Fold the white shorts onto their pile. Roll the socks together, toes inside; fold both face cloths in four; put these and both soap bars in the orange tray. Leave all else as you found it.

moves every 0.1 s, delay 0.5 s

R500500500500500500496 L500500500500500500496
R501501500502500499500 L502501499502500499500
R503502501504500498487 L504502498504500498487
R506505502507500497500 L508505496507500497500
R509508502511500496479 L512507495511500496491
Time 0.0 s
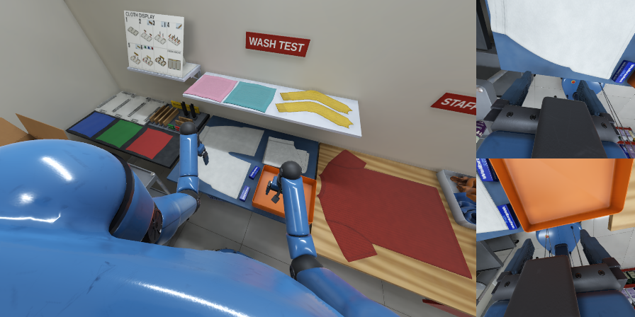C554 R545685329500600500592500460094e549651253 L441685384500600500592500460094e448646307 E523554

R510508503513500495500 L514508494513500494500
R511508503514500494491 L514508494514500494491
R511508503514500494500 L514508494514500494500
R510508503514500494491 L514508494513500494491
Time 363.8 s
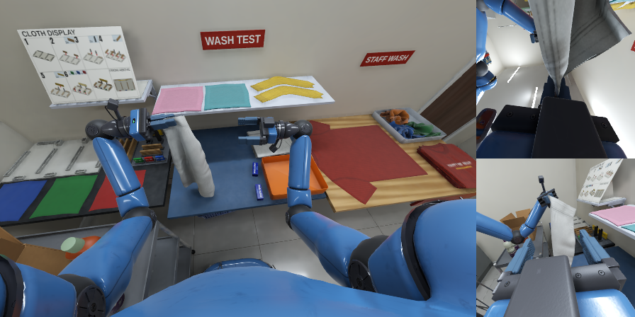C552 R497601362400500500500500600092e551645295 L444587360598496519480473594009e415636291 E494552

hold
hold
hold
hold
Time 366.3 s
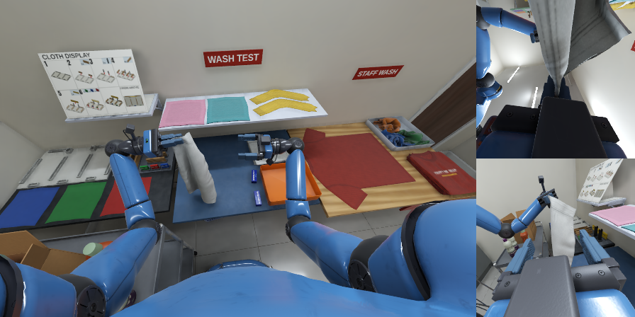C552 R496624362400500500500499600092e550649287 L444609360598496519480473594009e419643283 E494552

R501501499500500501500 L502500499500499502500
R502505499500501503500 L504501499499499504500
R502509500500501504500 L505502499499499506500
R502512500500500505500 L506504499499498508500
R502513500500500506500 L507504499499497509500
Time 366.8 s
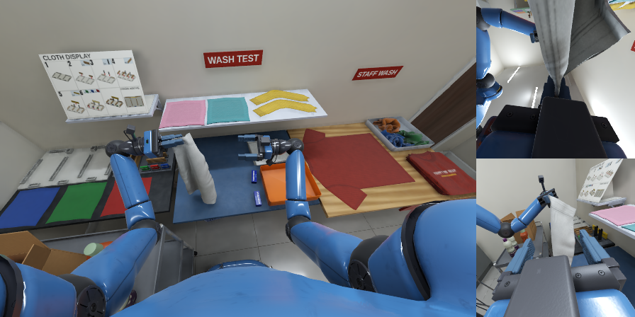C552 R496625362400500500500500600092e550649286 L444610360598496519480473594009e419643282 E494552

R503514500500501507500 L507505499498497510500
R503515499500501507500 L507505499498497510500
R503515499500501506500 L507505498498497510500
R503515500500501506500 L507505498498498510500
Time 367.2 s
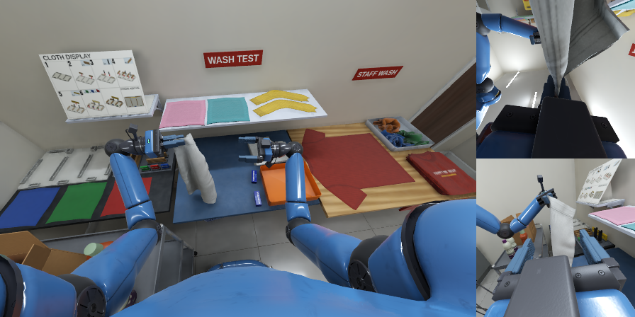C552 R497628362400495500500499600092e551650285 L446611360598504521480473594009e420643282 E494552

R503515500500501506500 L507505499498498510500
R502515500500501506500 L507505499498497510500
R502515500500501507500 L506504499498497510500
R503515500500501507500 L506504499498497510500
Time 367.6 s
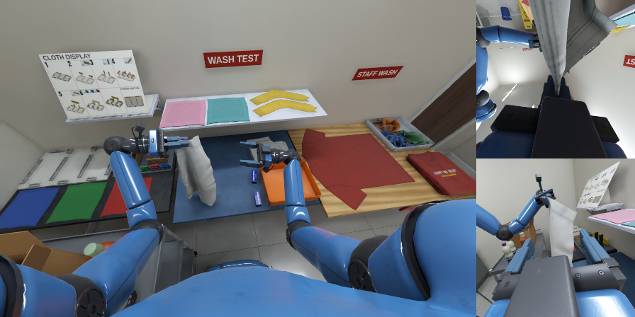C552 R498635362401485501501500600092e551651282 L449614360595519526480473594009e421644282 E494552

R503514500500501506500 L506505498499497510500
R503514500501501506500 L506505498499497510500
R503515499501500506500 L506504499498498510500
R502514499500500506500 L506504499498498510500
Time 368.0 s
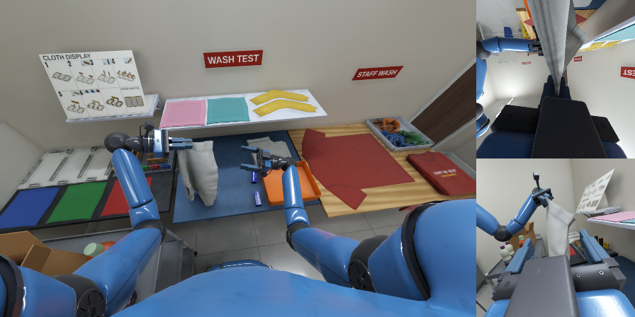C552 R499642362403475503503500600092e550651281 L452616359589535529480473594009e423644283 E494552

R502512500500501505500 L505504499498498509500
R502510500500501504500 L504503499499498507500
R501507500500500503500 L503501498499498505500
R501503499500500502500
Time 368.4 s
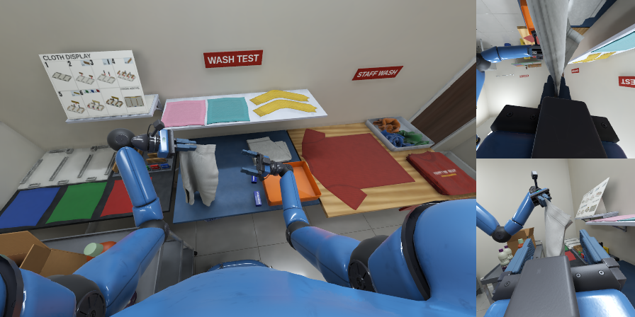C552 R501649363406465504504499600092e550651282 L454619359581549532480472594009e425644284 E494552

L500499499500500501500
hold
L500499500
hold
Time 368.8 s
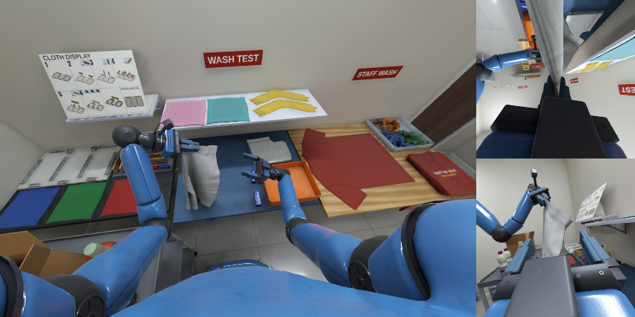C552 R501654362409458505505500600092e550650285 L457621358574559533481472594009e428643285 E494552

hold
hold
hold
hold
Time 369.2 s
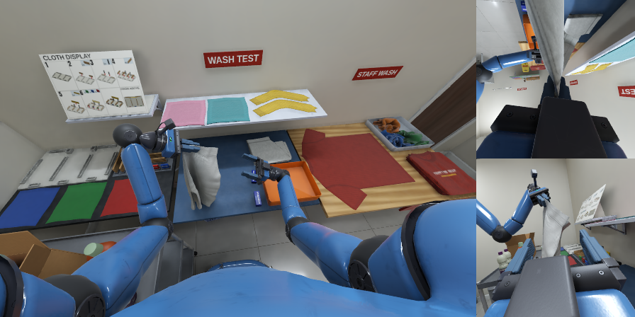C552 R502654362410457505505500600092e550649286 L457621358573560533480473594009e428643286 E494552

hold
hold
hold
hold
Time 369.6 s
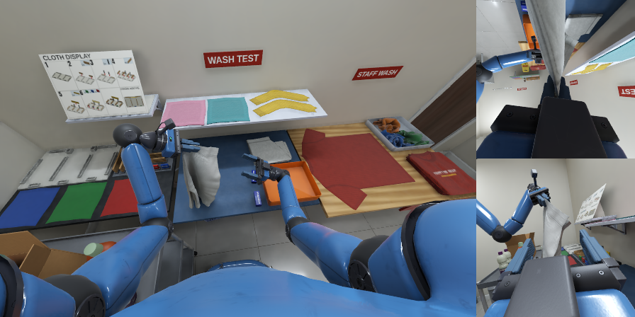C552 R502654362410457505505500600092e550649286 L457621358573560533480473594009e428643286 E494552

hold
hold
hold
hold
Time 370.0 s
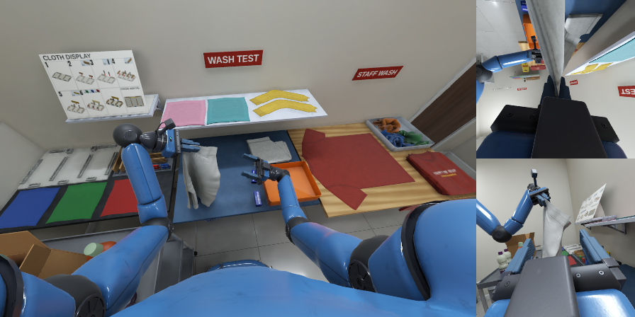C552 R502654362410457505505500600092e550649286 L457621358573560533480473594009e428643286 E494552

hold
hold
hold
hold
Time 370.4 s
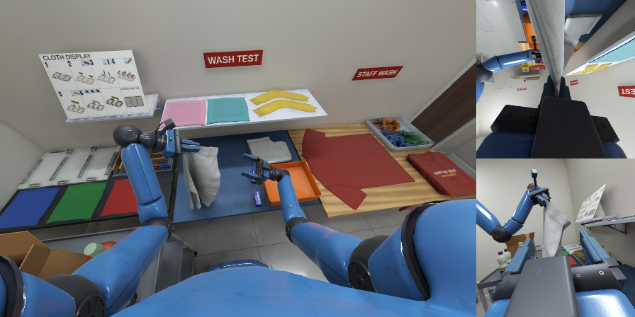C552 R502654362410457505505500600092e550649286 L457621358573560533480473594009e428643286 E494552

hold
hold
hold
hold
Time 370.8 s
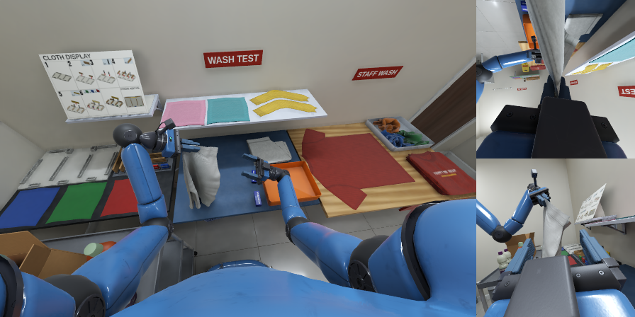C552 R502654362410457505505500600092e550649286 L457621358573560533480473594009e428643286 E494552

hold
hold
hold
hold
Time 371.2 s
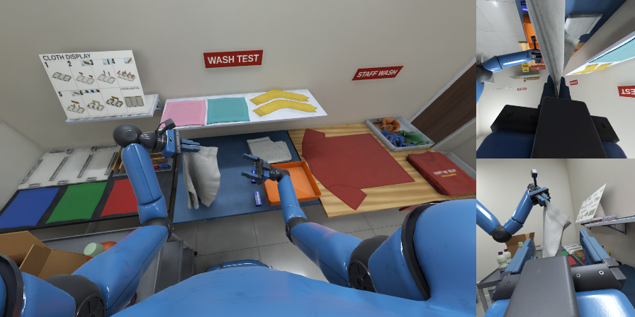C552 R502654362410457505505500600092e550649286 L457621358573560533480473594009e428643286 E494552

hold
hold
hold
hold
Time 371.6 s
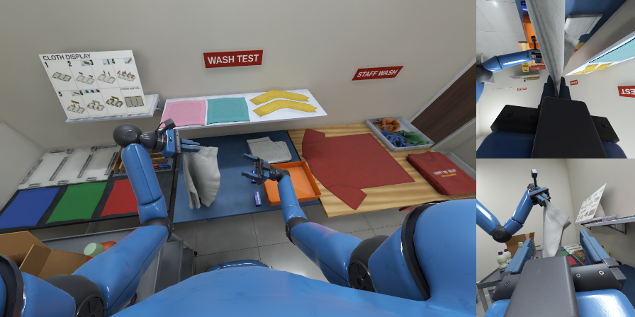C552 R502654362410457505505500600092e550649286 L457621358573560533480473594009e428643286 E494552

hold
hold
hold
hold
L500499499501501501500
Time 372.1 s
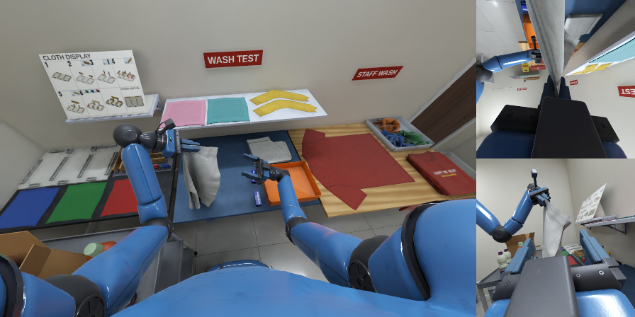C552 R502654362410457505505500600092e550649286 L457621358573560533480473594009e428643286 E494552

L500499499502502501500
L500499500504503501500
L500499500505504502500
L500500499505504503500
L500500499505504503500
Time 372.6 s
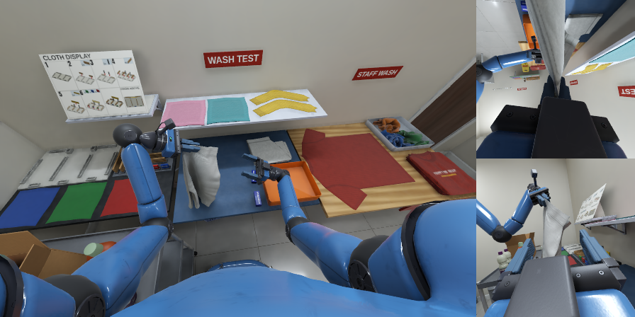C552 R502654362410457505505500600092e550649286 L457621358573560533480473594009e428643286 E494552

L500499500505504502500
L500499500505504502500
L499499500505504502500
L500499499505504502500
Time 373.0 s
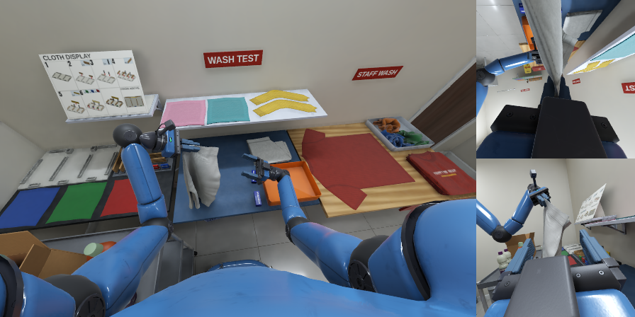C552 R502654362410457505505500600092e550649286 L457621358573560533485468593009e428643286 E494552

L500499499505504503500
L500499500505504503500
L500499500504503502500
L500499499502502501500
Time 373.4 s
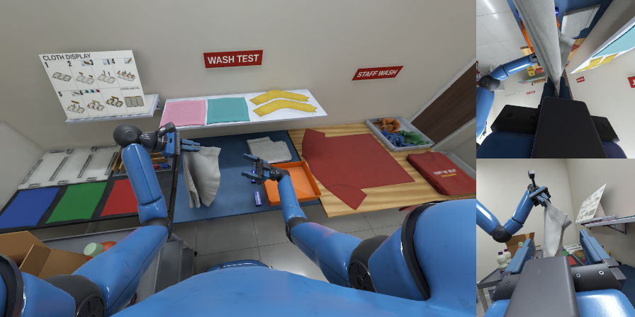C552 R502654362410457505505500600092e550649286 L457621359573560533492460591009e428643286 E494552

hold
hold
L500499500501500500500
hold
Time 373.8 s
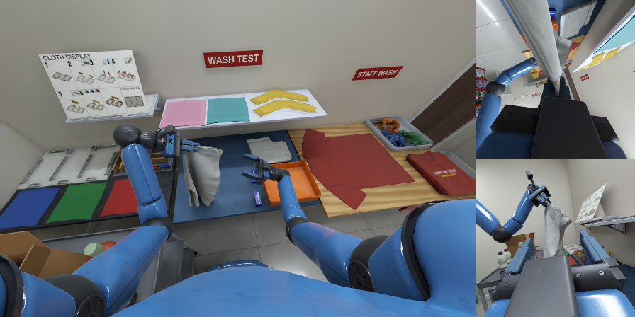C552 R502654362410457505505500600092e550649286 L457621359573560533499453588009e428643286 E494552

hold
hold
hold
hold
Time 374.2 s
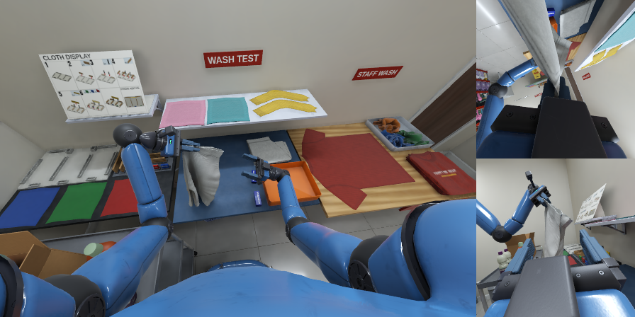C552 R502654362410457505505500600092e550649286 L457621359573560532501452588009e428643286 E494552

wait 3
R499492501500499497500
R497483503500499493500
R496475503501498490500
R495470503501498488496
R493468504501498486500
R492469505500497485494
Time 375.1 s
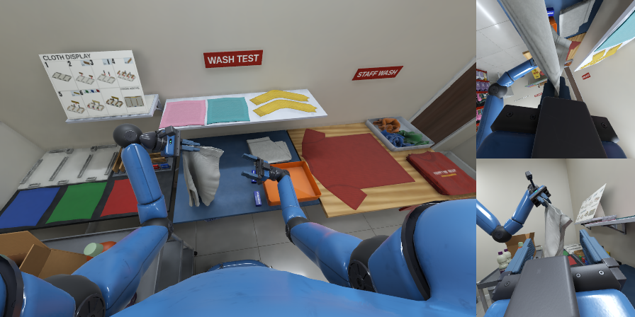C552 R502654363409458504505500600092e550649286 L457621359573560533501451587009e428643285 E494552

R490471504500497484500
R489474503501497484494
R489478503501497485500
R488480502501497485497
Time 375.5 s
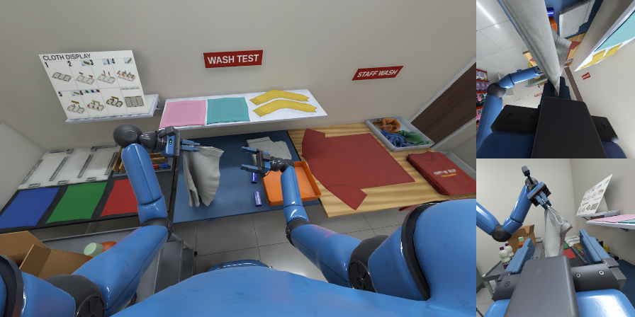C552 R499643364403474501502498600092e551650284 L457621359573560533501451587009e428643286 E494552

R487483501501497484500
R487486501501497484500
R487490500501497485500
R486493499501496485495
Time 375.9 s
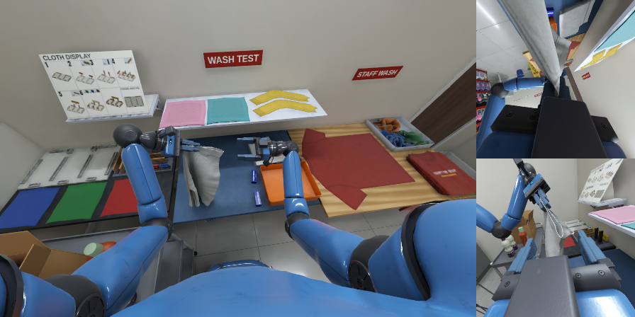C552 R495630366400498497497498600084e550648289 L457621359573560533501451587009e428643285 E494552

R486495499501496484500
R486497499501497485500
R485500498501498488500
R484502497500499492500
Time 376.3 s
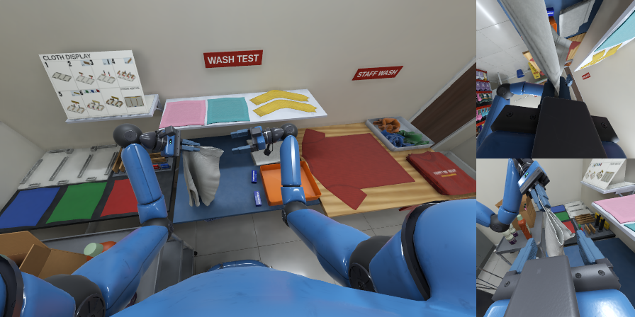C552 R490624367402520493493498600081e548643298 L457621359573560533501451587009e428643286 E494552

R481504497
R479507496 L500499499
R477511496
R475514496
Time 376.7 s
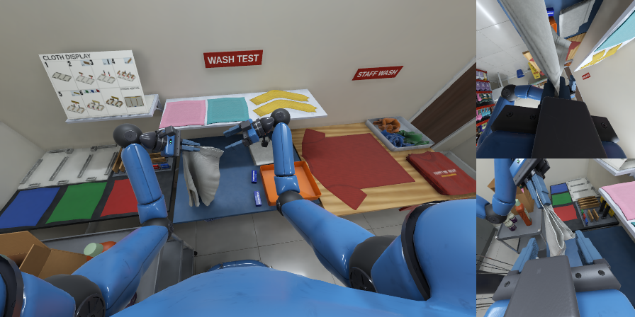C552 R483622367411544488487500599076e543638305 L457621359573560533501451587009e428643285 E494552

R475516495
R477517495
R481514496
R486511497
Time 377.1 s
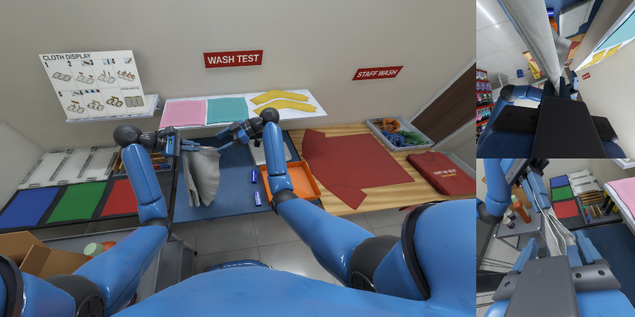C552 R475624366413549488486501599076e538637306 L457621359573560533501451587009e428643286 E494552

R493506498
hold
hold
hold
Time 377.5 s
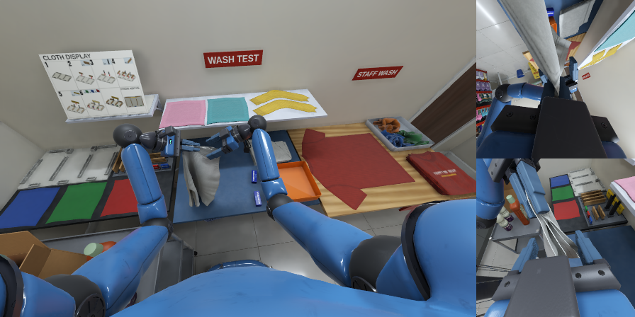C552 R463632364413548487486501599076e534638303 L457621359573560533501451587009e428643285 E494552

hold
hold
hold
hold
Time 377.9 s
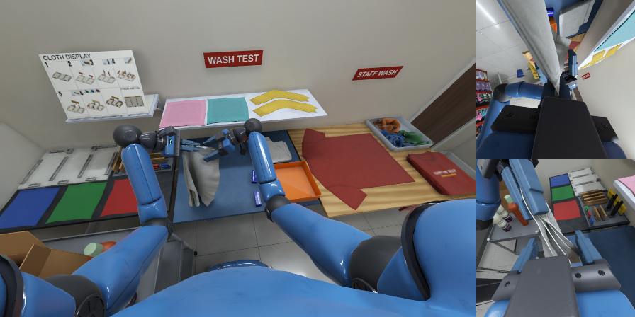C552 R460634364413548488486500599076e532639301 L457621359573560533501451587009e428643285 E494552

R501499500
hold
R500499499
hold
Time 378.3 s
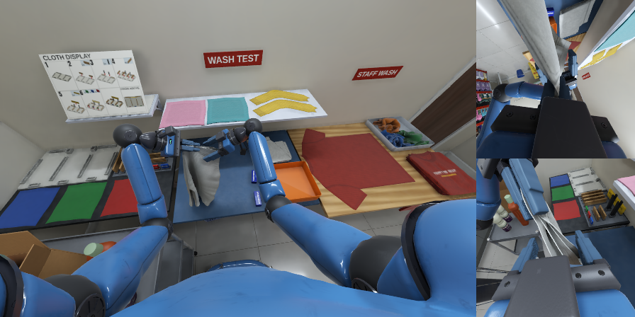C552 R460634364413548488486500599076e533639301 L457621359573560533501451587009e428643285 E494552

hold
hold
hold
hold
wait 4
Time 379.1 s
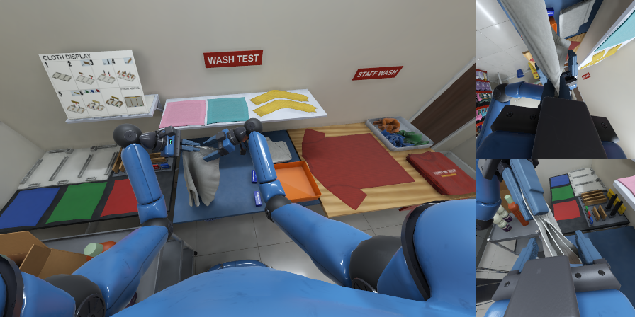C552 R460634364413548488486500599076e533639301 L457621359573560533501451587009e428643285 E494552

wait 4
R501499499500499500488
R501500498501499500476
R501500497
R500500497500500500464
R500499497
R501499497500500500470
R501500497
R501500498500500500490
R501500498500500500490
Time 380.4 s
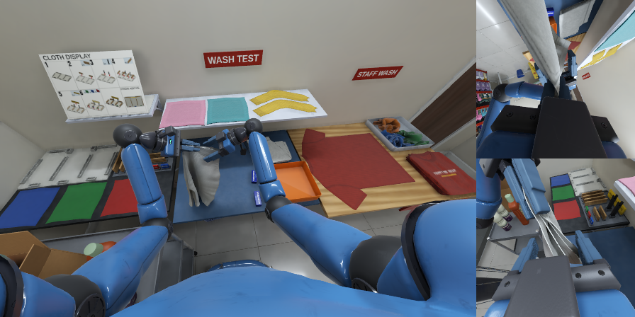C552 R461634363413548487485500599073e533639301 L457621359573560533501451587009e428643285 E494552

R501500497500500500496
hold
hold
hold
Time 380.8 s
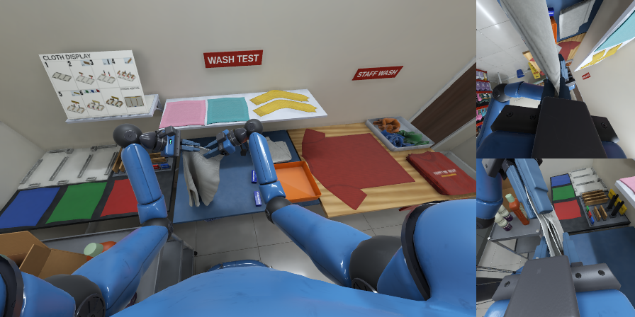C552 R461634362413549487485500599029e533640300 L457621359573560533501451587009e428643286 E494552

R501501500
R503502501
R506504502
R507506502
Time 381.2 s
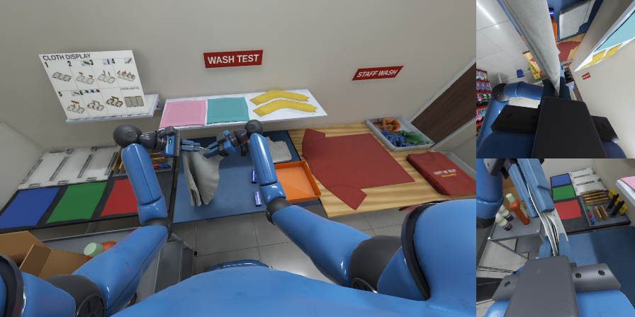C552 R461634361413549487485500599016e533640300 L457621359573560533501451587009e428643285 E494552

R507506502
R508506502
R508506502
R508507502
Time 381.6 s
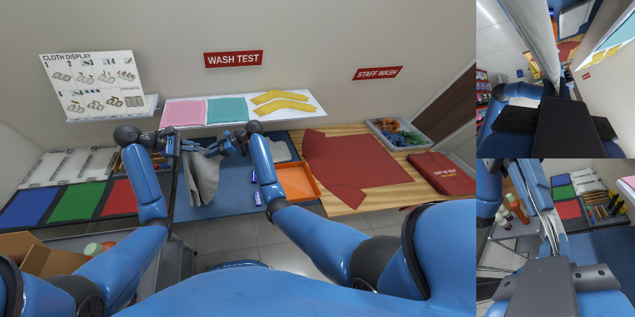C552 R462635362413549487485500599016e533640300 L457621359573560533501451587009e428643285 E494552

R507507502
R507506502
R508506503
R508506503
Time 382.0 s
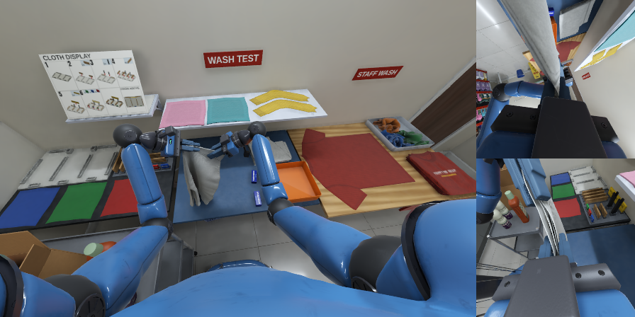C552 R465638363413548487485500599016e535641299 L457621359573560533501451587009e428643285 E494552

R506504502
R504503501
hold
hold
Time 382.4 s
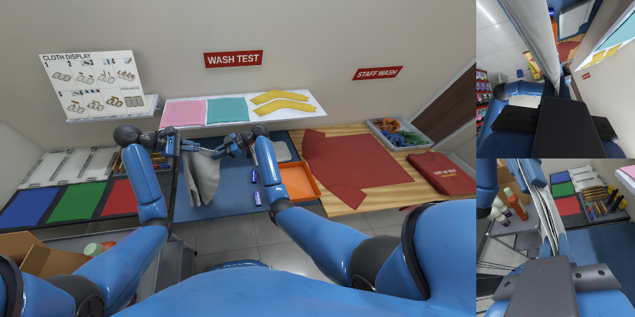C552 R468641364413548487485500599016e536642299 L457621359573560533501451587009e428643285 E494552

hold
hold
hold
hold
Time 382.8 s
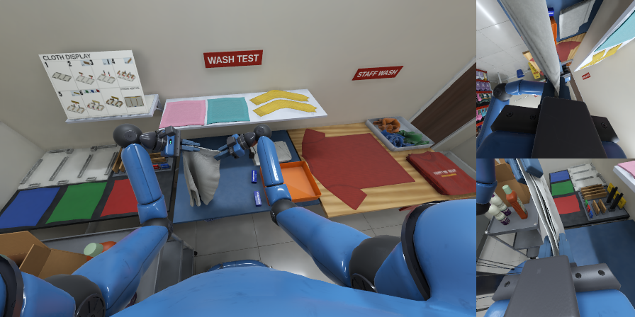C552 R471643365413548487485500599016e538642299 L457621359573560533501451587009e428643285 E494552

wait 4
R498501499500500500503
R495503499500500500504
R492505499
R491506499500500500503
